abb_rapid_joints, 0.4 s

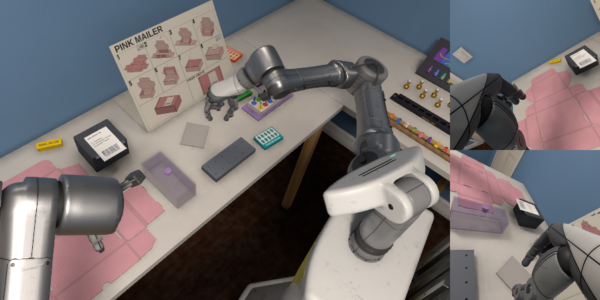R joints 45 79 -29 133 80 -65 26, 558 -261 130, 5 4 -100, 78 63 6, 19, tips 15 26 134, 17 76 135, 7 47 80, -11 43 72. L joints 98 88 -55 109 -86 91 -134, 509 281 334, 0 0 -100, -100 0 0, 104, tips 9 10 133, 25 -112 135, 6 -113 135, -11 -113 131. Torso joints 518. Camera 143 417 977, 30 -54 -78, -82 -56 7
T_ROB_R: MoveAbsJ [44.8,79.1,-29.1,132.9,79.6,-64.9,25.8], vmax, fine, tool0;
T_ROB_R: g_MoveTo 19.2;
T_ROB_R: Set_thumb [14.5,26.1,134.5];
T_ROB_R: Set_index [16.7,75.6,135.4];
T_ROB_R: Set_middle [6.9,47.3,80.1];
T_ROB_R: Set_ring [-10.9,43.4,71.5];
T_ROB_L: MoveAbsJ [97.9,88.1,-55.1,108.9,-86.1,90.8,-134.0], vmax, fine, tool0;
T_ROB_L: g_MoveTo 103.7;
T_ROB_L: Set_thumb [8.8,9.9,133.1];
T_ROB_L: Set_index [24.9,-112.5,134.9];
T_ROB_L: Set_middle [6.5,-112.6,135.3];
T_ROB_L: Set_ring [-11.4,-113.2,131.3];
Set_torso [518.4];

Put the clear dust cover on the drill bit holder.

T_ROB_R: MoveAbsJ [55.2,63.6,-38.9,133.4,68.6,-73.1,36.1], vmax, fine, tool0;
T_ROB_R: g_MoveTo 19.4;
T_ROB_R: Set_thumb [14.9,25.8,134.5];
T_ROB_R: Set_index [16.7,76.1,135.4];
T_ROB_R: Set_middle [6.9,47.7,79.4];
T_ROB_R: Set_ring [-10.9,43.4,71.6];
T_ROB_L: MoveAbsJ [97.9,88.1,-55.0,109.0,-86.0,90.8,-134.0], vmax, fine, tool0;
